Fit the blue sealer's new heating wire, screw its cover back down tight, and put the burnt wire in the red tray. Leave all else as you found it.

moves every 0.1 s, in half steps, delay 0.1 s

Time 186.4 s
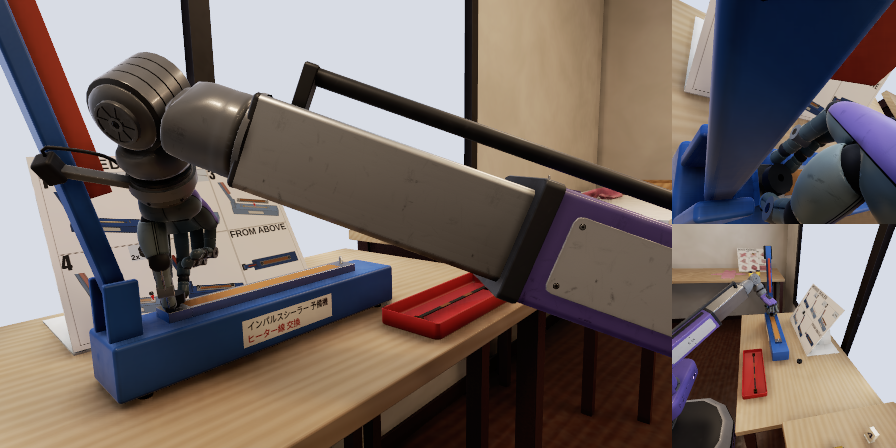C508 R451536372500600500482500598028t515526622i524569623m506569623r492532578l482532570e483495344

R502498500500426500500i499500500m500501500
R504498503500398500500
R504498503498388502500t500501500i500498500m500499500
R504496501498384502500i500498500
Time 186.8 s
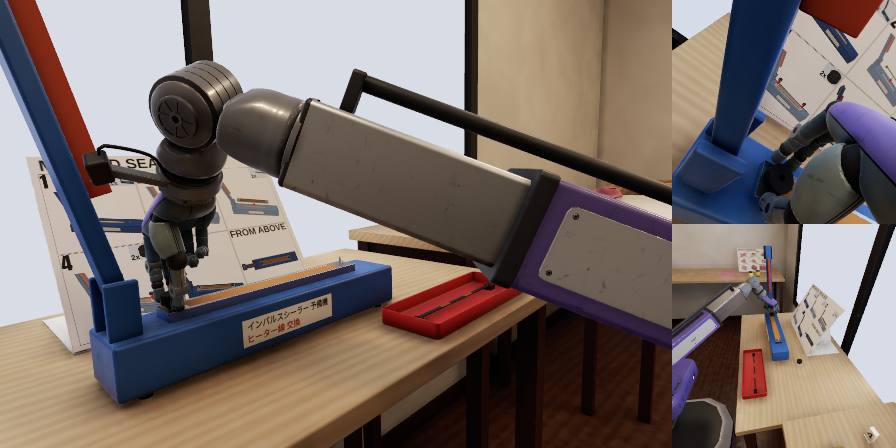C508 R451536372501600501434500575029t515526622i524570623m506570623r492532579l482532570e492496349

R502496500498384502500t500502500i500497500m500498500
R502496502500384502500t500505500i500494500m500495500
R502496502497394504500t500503499i500497499m500498499r500500499
R502496502497468504500t501510497i499494499m500495498r500499497l501500499
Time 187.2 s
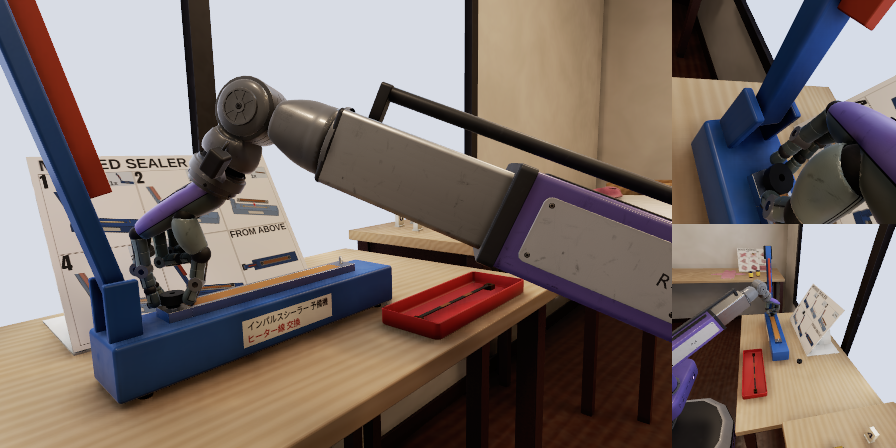C508 R451536372501600501400501502023t515528622i524566623m506567623r492532579l482532570e500496366

R502498502500554502500t501517494i499492498m500492497r500499496l501499496
R502498500500602500500t501519494i499491498m500491497r500499496l502499496
R502498500500616500500t501515495i499493498m500493498r500499496l502499496
R502498500502616500500t502516494i498492498m499492497r500499496l502499496
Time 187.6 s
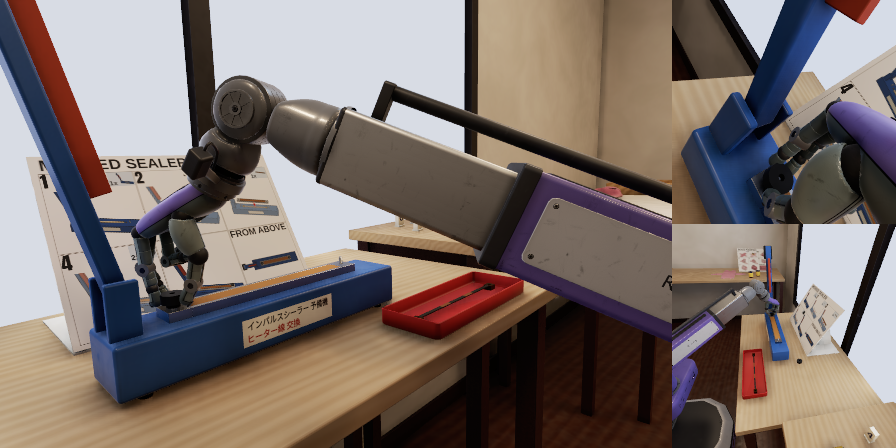C508 R451536372501600500407501537020t515530622i524564623m506565623r492531575l483531567e501496363

R502496500502618500500t502514495i498493498m499493497
R502496500502618500500t501505499i500497500m500497499r499500500l500500501
R502496502502606500500t500499500i501500500m501500500r500501502
R502496502502532498500m501501500
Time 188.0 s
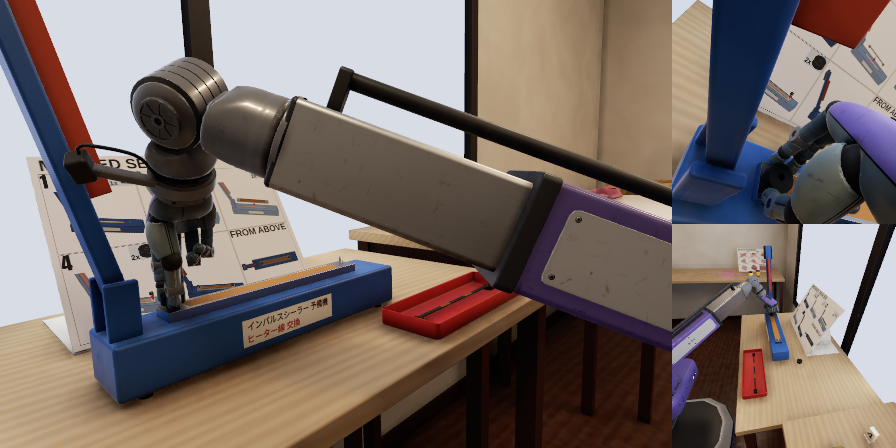C508 R451536372500600500465500594021t515530622i524564623m506566623r492530573l483531564e490496347

R502498500500446498500t500499500i500501500m500501500l500501502
R504498501500396498500i500502500m500501500
R502498500500384500500i500501500
R502498502500382502500i500501500
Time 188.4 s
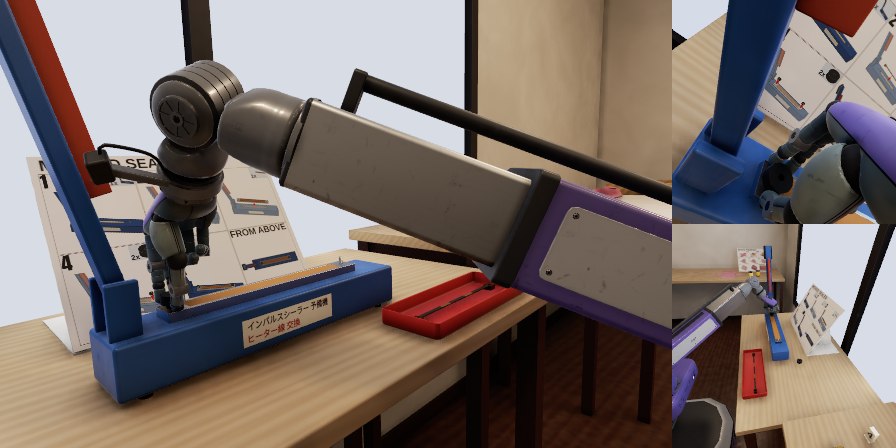C508 R451536372501600501434500575024t515527622i525566623m507567623r492531575l483531566e493496349

R502498500498382502500t500502500i499497499m500499500r499500503l499501505
R502496500498382502500m500498500
R502496502498392502500t501508498i499494499m500496499r500500501l500501503
R502496502498464502500t501516495i498491499m499493498r500499496l501500497
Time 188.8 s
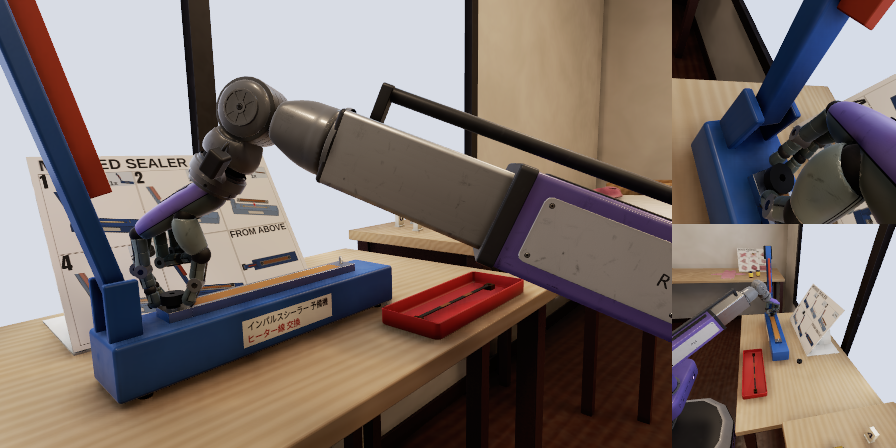C508 R451536372501600501400501502023t515528622i524565623m507566623r491531578l482532570e501496366

R502498500500552502500t502522492i498487497m499491496
R502498500500602500500t501519493i498489497m499494497r500499496l501499496
R500498500500616500500t503519493i498488497m500494497r500499496l501499496
R500496500502616500500t504520492m500493497r500499496
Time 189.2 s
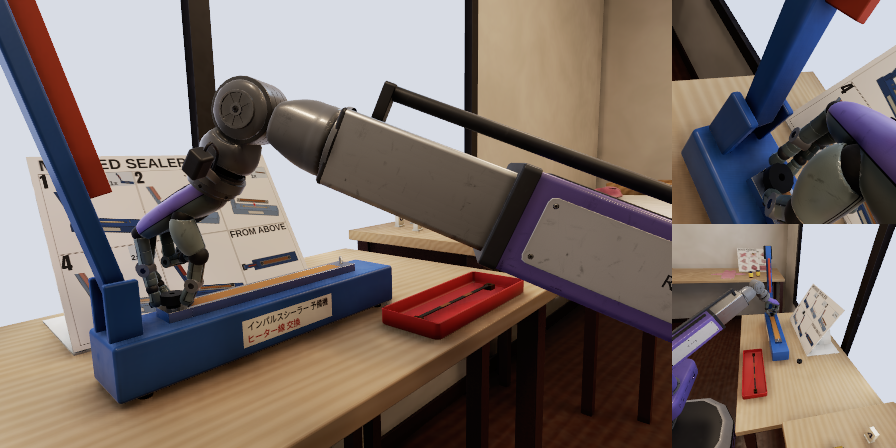C508 R451536372501600500407501538019t514530622i524564623m506564622r492530574l483531566e501496363

R502496500502616500500t503516494i498490498m500494498
R502496502502616500500t501506498i499496499m500498499r500500501l500500501
R500496502502608500500t500499500i500500499m499500500r500501502l500500502
R500496500502532498500i500501500m500501500
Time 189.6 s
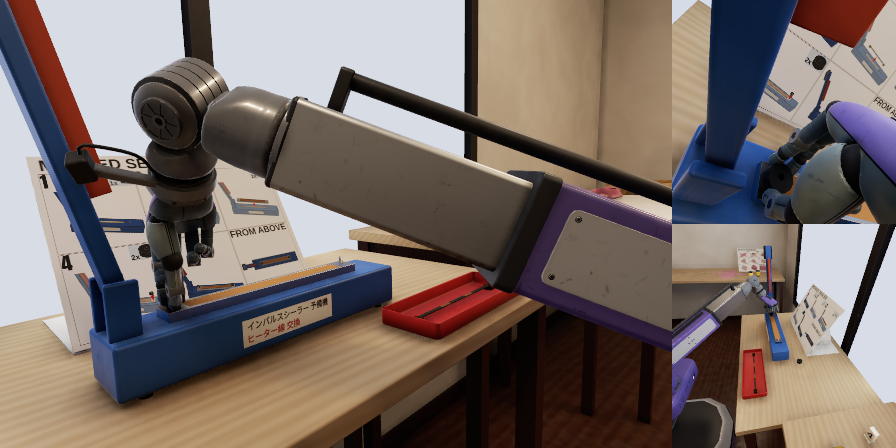C508 R451536372499600500465500594021t514529622i524564623m506565622r492529572l483531563e490496347

R502498500500446498500t501500500m500501500
R504498501500398498500t501500500i500501500m500501500
R502498500500386500500m500501500
R502498500500382502500
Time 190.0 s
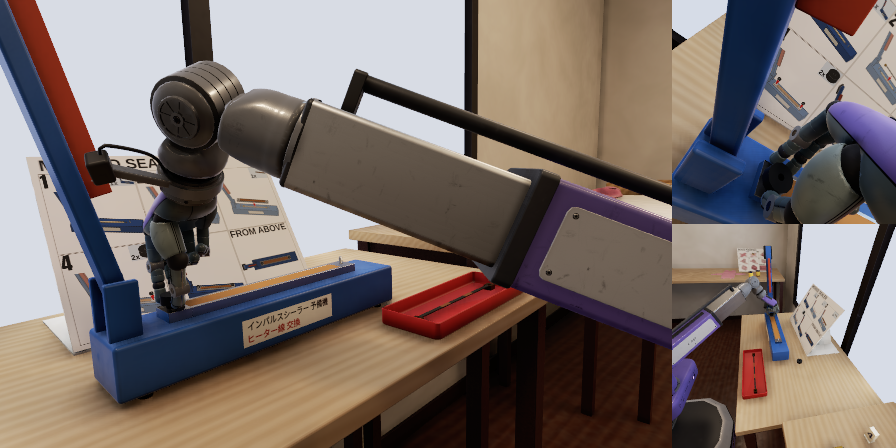C508 R451536372501600501434500575024t514528622i524566623m506566622r492530574l483531565e493496349

R502496502498384502500t501500500i500499500m501501501r500501504l499502506
R502496502498382502500i500497500m501497501
R502496502498392502500i499500500
R502498502498466502500t500504500i499499500m500499500
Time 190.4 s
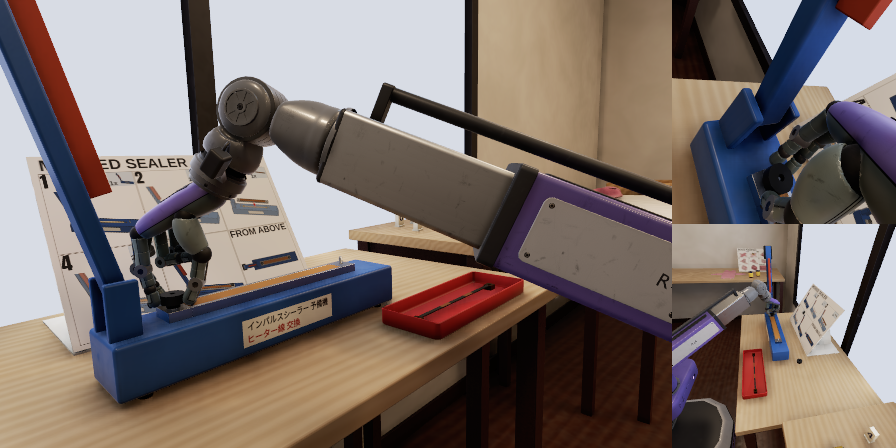C508 R451536372501600501400501503023t515527622i524565623m506566623r492531578l482532569e501496366

R500498500498552502500t501512497i499495499m500497498r500499497l501499498
R502498498500602500500t502520493i499491498m499494496r500499496l501499496
R502498498502614500500t503521492i499490498m499491496l502499496
R500498500502616500500t504521492i498489497m499489496r500499496l502500496
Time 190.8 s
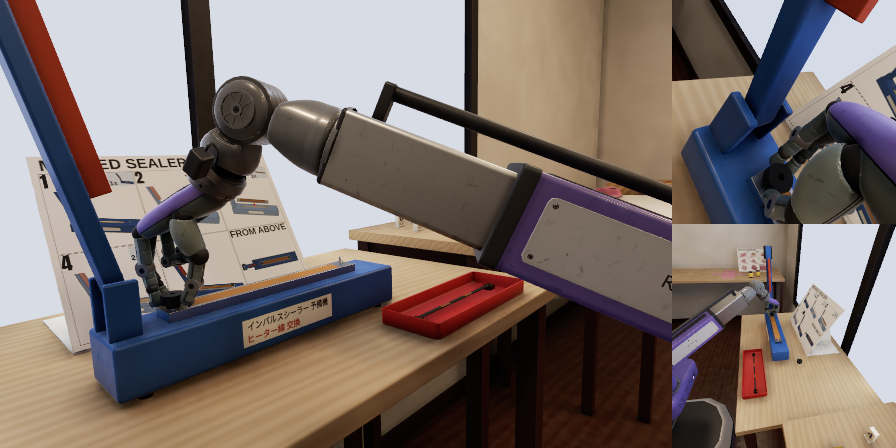C508 R451536372501600500407501537020t514530622i524564623m506566622r492531575l482532567e501496363

R500496500502618500500t503516495i499491498m500491497
R500496502500610500500t501506498i499497499m500497499r500500499l500500501
R500496502502600500500t499500500i500501500m500501500r500501502
R502496500502564498500t500499500
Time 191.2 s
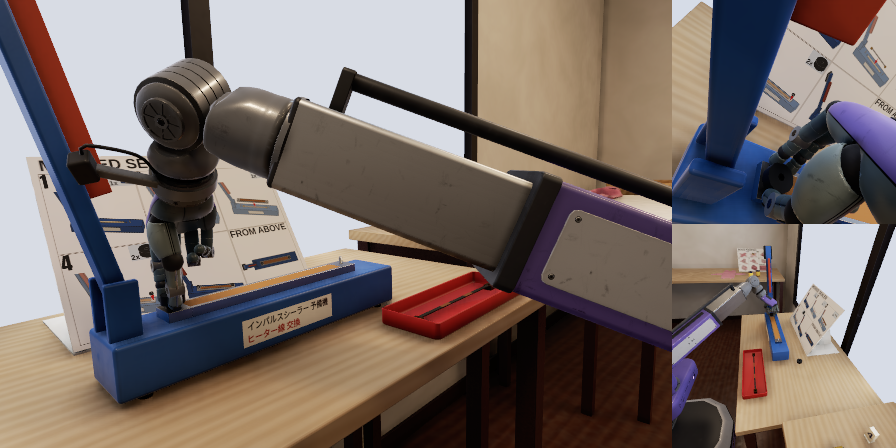C508 R451536372499600499462500592021t514529622i524564623m506565622r492530574l483531565e490496347

R502496500500528498500i500502500m500502500r500500501l499500502
Rt501500500
Rt501499500i500502500m500502500
R500498500500496500500i500502500m500501500
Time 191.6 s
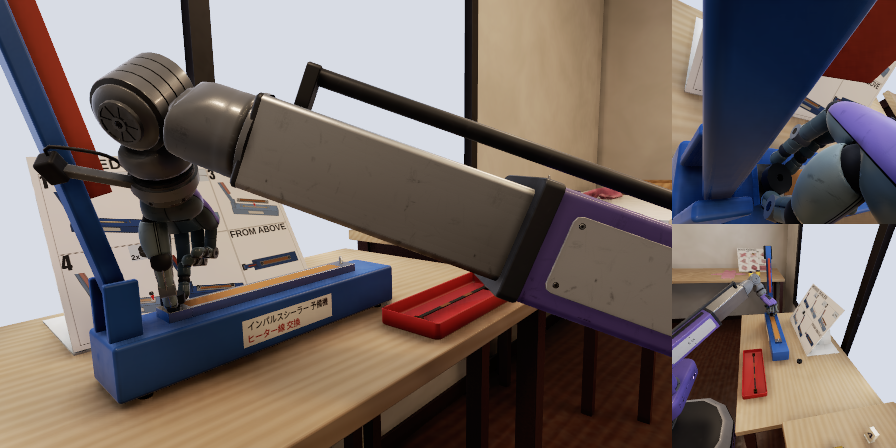C508 R451536372500600500482500598025t514528622i524567623m506567622r492531575l482531567e483495344

R500498500500464500500t500499499i500501500
R502498500500426500500i500501500
R504498503500400500500t500499500i500501500r500500501l500501502
R504498501500390500500t501500500i499500500r499501503l500501504
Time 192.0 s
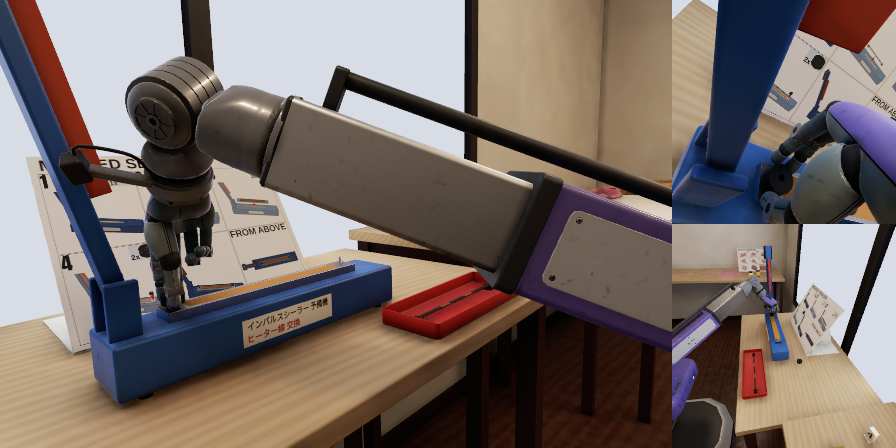C508 R450536372501600500449500586027t514526621i524568623m506568622r492530575l482531567e489495346

R504498501500386502500t501504500i499498500m500499500r499501502l501501503
R502498500498384502500t501511498i499495499m500496499r500500497l501500499
R502496502498382502500t500501500i500499500m500498500r500500501l501500501
R501496504497392504500t500498500i501497500m500497500
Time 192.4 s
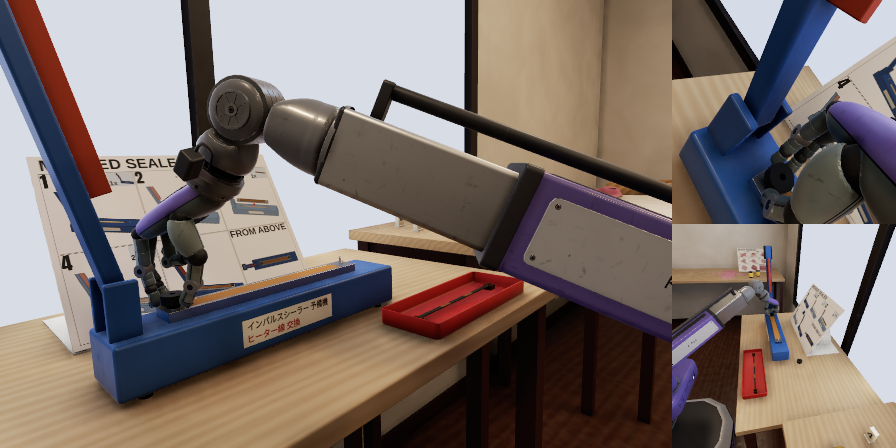C508 R451536372502600501403501522022t516529621i523566623m506567622r491531577l482532569e500496361

R501496504499466504500t499503499i501500500m501500500r500500501l500501502
R502498502500552502500t500513496i500496499m500496498r500499497l501500498
R502498498500602500500t502520493i498492498m500493497r500499496l502499496
R500496498500616502500t503520493i498491498m499492497r500499496l502499496
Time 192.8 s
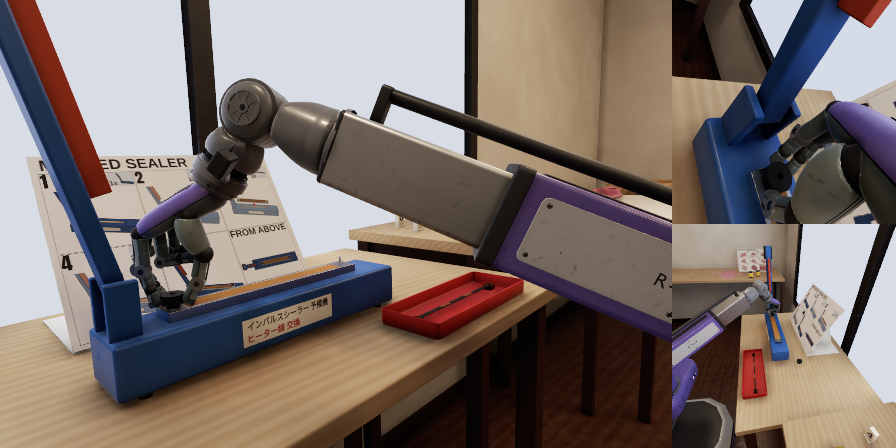C508 R451536372501600500402501518021t514530621i524566622m506565622r492531577l482532569e501496367

R500496498500616502500r500499496l502499496
R500496500502618500500t503515495i499493498m500494498
R500496500502618498500t501506498i500497499m500498499r500500499l500500501
R500496500502608500500t500499500i500501500m501500500r500501502
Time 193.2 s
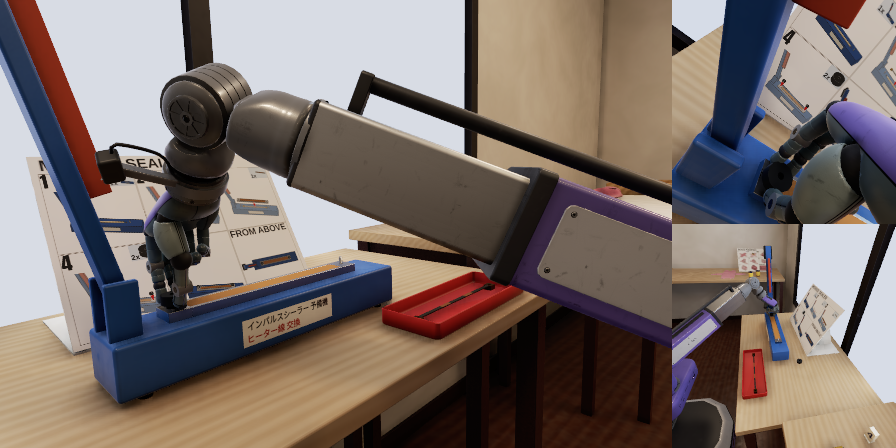C508 R451536372500600499446501584019t514530621i523565622m506564622r492530573l483531564e494496350

R500496502502534500500m500501500
R500496502502446500500t501499500i500501500m500501500
R504498501500398500500
R502498500500384500500t501502500i500499500m500499500
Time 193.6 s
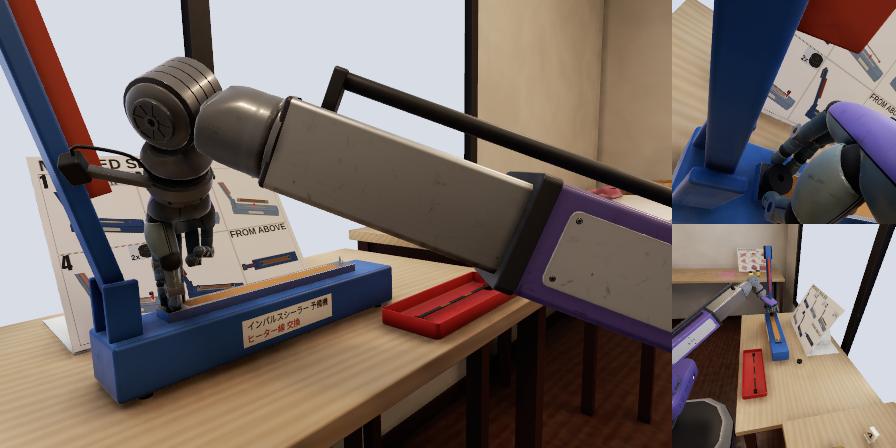C508 R451536372500600500451500587024t514528621i523567622m506566622r492531576l483531567e489496346

R502498500500382500500i500498500
R502496500500384502500t501499501i500502501m500502501r499501502l499502504
R502496502498384502500i500499501
R502496502498394502500t501504499i500499500m501500500r500500501
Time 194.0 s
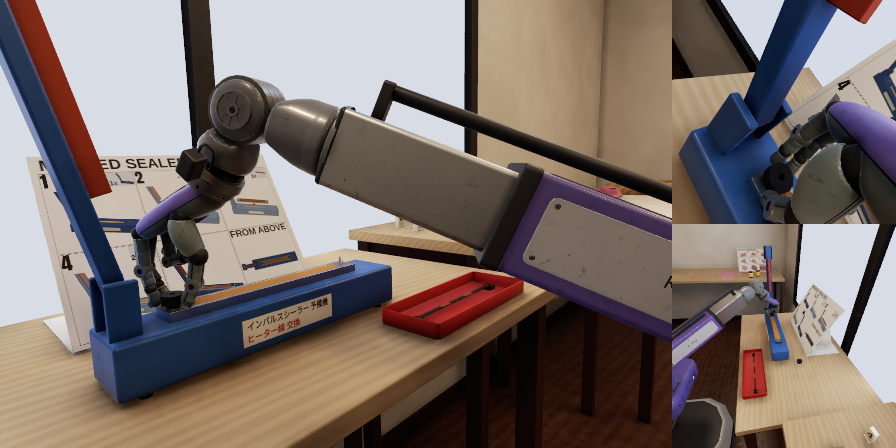C508 R451536372501600501402501521025t515528622i524568623m506567622r491531577l482531568e500496361

R502498502498468502500t501513496i499494498m500493498r500499497l501500499
R502498500498554502500t502521493i499490498m500489497r500499496l501499496
R502498498500604502500t502522492i499490497m499490496r500499496l502499496
R500498500500614500500r500499496l502499496
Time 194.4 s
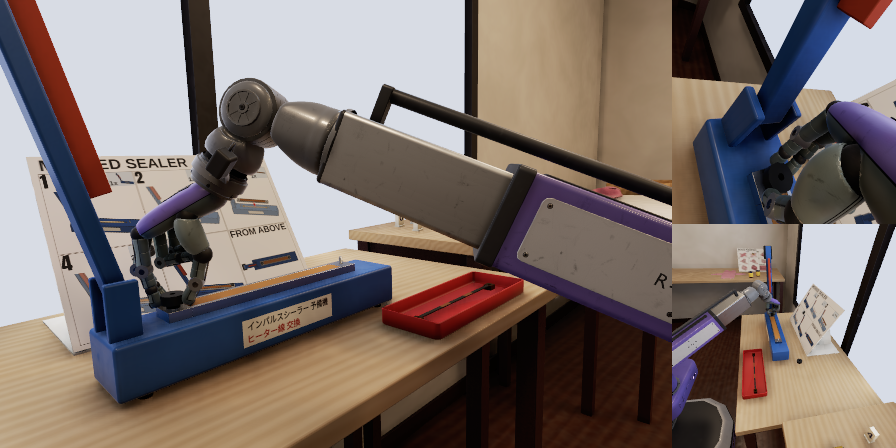C508 R451536372500600500401500517020t514530621i524565623m506565622r491531575l482532567e501496367

R500498500500618500500m499489496r500499496l502500496
R500496500502616500500t503516494i499493498m500492497l501500498
R502496502502618500500t501506498i499497499m500497499r500501500l500500501
R500496502502608500500t499500500i500501500m500501500r500501502
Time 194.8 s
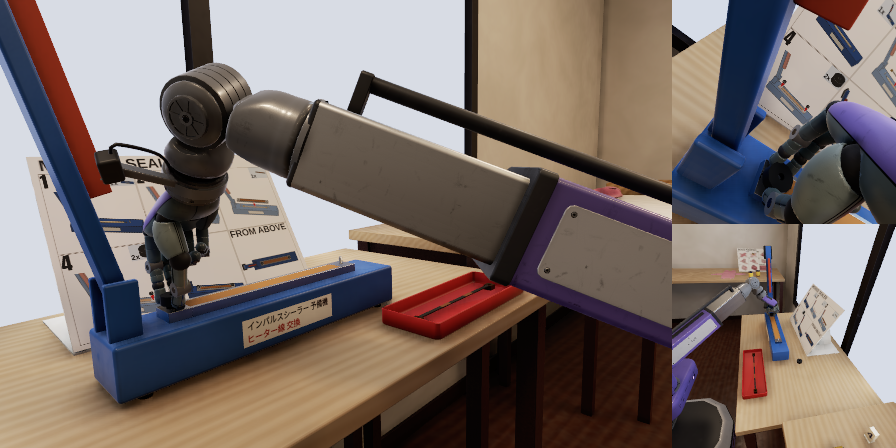C508 R451536372500600500446500584020t515530621i524565622m506565622r491530572l483531563e494496350

R500496502502536500500t500499500m500501500
R502498500500448498500i500501500m500501500r500500501l500500502
R504498501500398498500t501500500i500502501m500501500
R502498500500384500500t499501499i500501500
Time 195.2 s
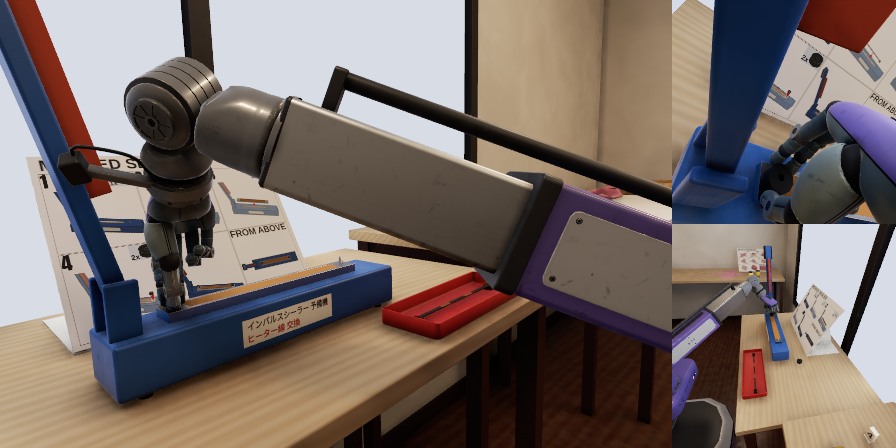C508 R451536372501600500451501587024t515528622i524566623m506566622r492531575l483531565e489496346

R502498502500384502500m501500500
R502498502498382502500t500501501i500497500r500501503l499502505
R502496502498384502500t500499501i500496500m500496501
R502496502498392502500
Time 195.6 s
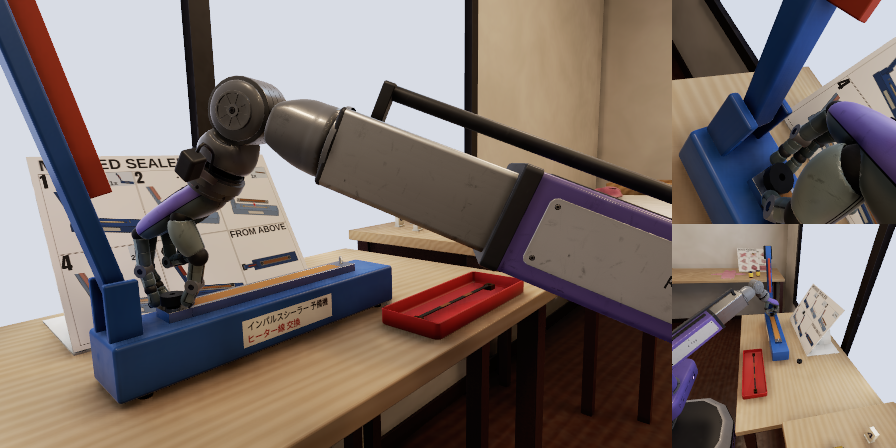C508 R451536372501600501402501522024t515528622i524566623m507567622r492531576l482532568e500496361

R502498502500466502500t501504499m499500500
R502498500500554502500t501512497i499493499m500497498r500499497l501499499
R504498499500604500500t502520493i498490497m500494496r500499496l501499496
R502498498500616500500t503521492i498488497m500492496l502499496
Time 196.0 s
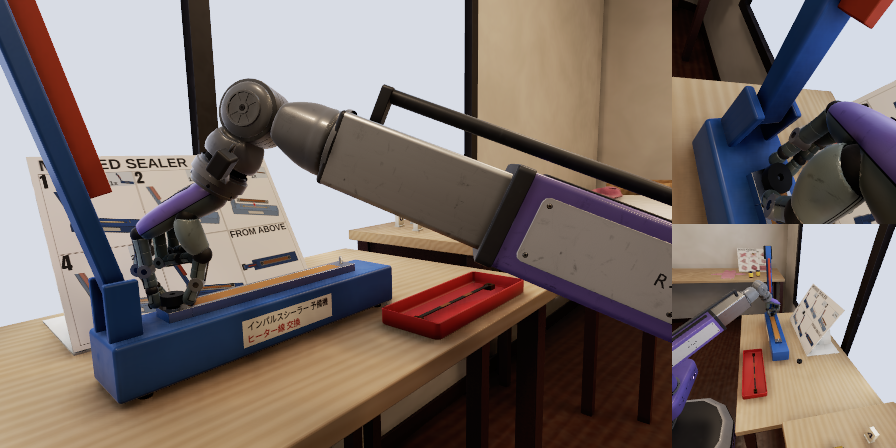C508 R451536372500600500402500518020t513529622i525565623m506565622r492531577l482532569e501496367

R500496500500616500500t505521493i497486497m500491497r500499496l502500496
R500496500502616500500t504516495i498489498m500493498
R500496500502610500500t502506498i499496499m500497499r500500499l500500501
R500496500502600500500t500500499i500501500m500501500r500501502
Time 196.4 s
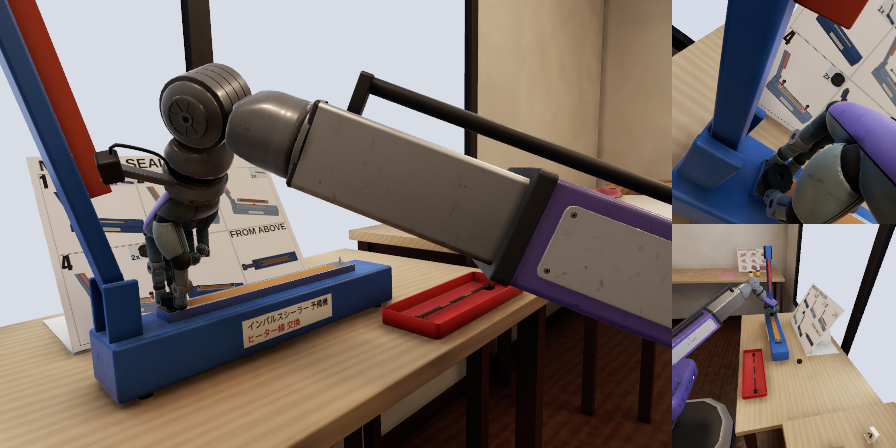C508 R451536372500600500446500584019t512530622i524564623m506564622r492530573l483532564e494496350

R502496500502566500500t501500500i500502500
R502496500500528498500t502500500i500503500m500501500r500500501l499500502
Rt503500500i500502500m500501500
Rt502499500i500503500m500503500
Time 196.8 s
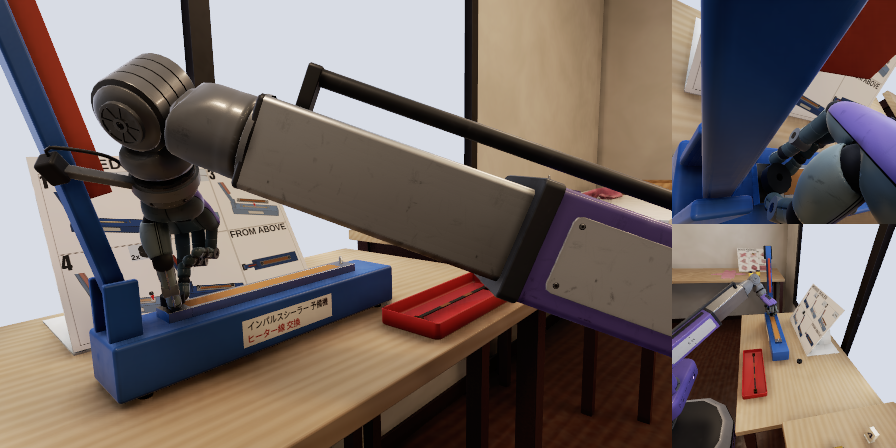C508 R451536372500600500482500598023t511528622i525566623m506566622r492531575l482531567e483495344

Rt502499500
Rm500501500
R502500502500492500500m500499500
R502500500500460500500
